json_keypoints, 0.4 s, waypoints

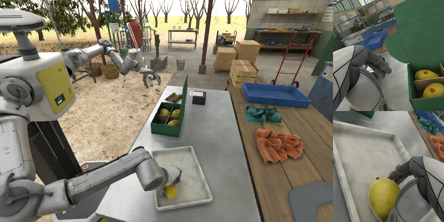R 674 -368 30, 0 0 -100, 70 71 0, 85, tips 10 0 134, 25 102 136, 7 101 135, -11 44 71. L 594 308 220, 27 -24 -93, -96 -8 -26, 75, tips 11 -6 134, 26 -97 136, 7 -96 135, -11 -44 71. Base. Camera 650 -758 679, 3 84 -55, 100 -5 -1
{"right": {"points": [673.7, -367.7, 150.4, 636.8, -405.2, 30.4, 710.7, -330.6, 30.3], "thumb": [10.4, 0.3, 133.8], "index": [25.4, 101.7, 135.6], "middle": [7.2, 101.2, 134.9], "ring": [-11.0, 43.8, 71.2]}, "left": {"points": [561.9, 336.0, 332.0, 548.9, 303.8, 207.8, 639.9, 311.6, 232.2], "thumb": [11.3, -5.6, 133.5], "index": [25.7, -96.6, 135.6], "middle": [6.8, -96.1, 135.3], "ring": [-10.7, -43.5, 71.4]}, "base": [0.0, 0.0, 0.000]}

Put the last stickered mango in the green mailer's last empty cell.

{"right": {"points": [673.8, -367.8, 150.6, 646.5, -395.5, 30.6, 701.2, -340.3, 30.6], "thumb": [13.0, 15.4, 133.8], "index": [25.4, 86.3, 135.6], "middle": [7.1, 85.2, 134.9], "ring": [-11.0, 43.8, 71.3]}, "left": {"points": [562.0, 335.8, 332.1, 548.8, 303.5, 207.8, 640.0, 311.3, 232.3], "thumb": [11.0, -5.2, 133.5], "index": [25.6, -96.6, 135.6], "middle": [6.7, -96.0, 135.3], "ring": [-10.7, -43.3, 70.8]}, "base": [0.1, 0.2, 0.000]}
